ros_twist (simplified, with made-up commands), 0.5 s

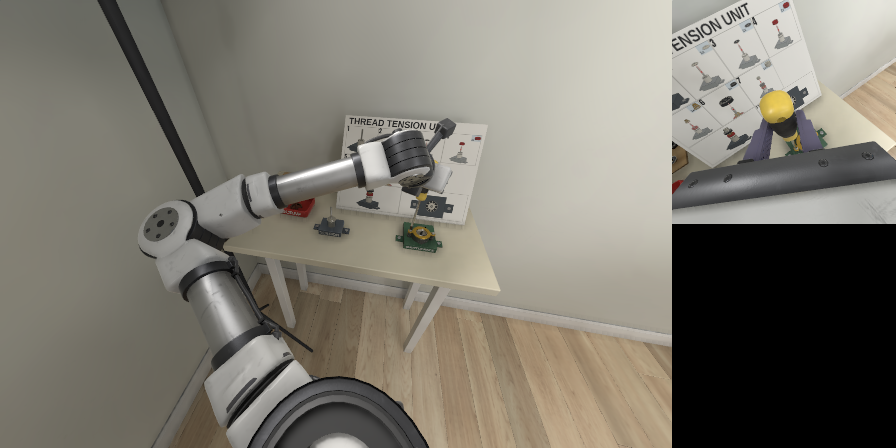R 728 -203 208, 67 -48 -58, -58 -81 0, 33. Base. Head 1 42. Camera 254 2 495, 74 2 -67, 2 -100 0

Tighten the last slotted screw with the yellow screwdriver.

twist: {linear: {x: -0.008, y: -0.045, z: 0.032}, angular: {x: 0.00, y: 0.01, z: 0.52}}
gripper: {position: 0.000}
cmd_vel: {linear: {x: 0.000, y: 0.000}, angular: {z: 0.000}}
head: {pan: 0.00, tilt: 0.00}
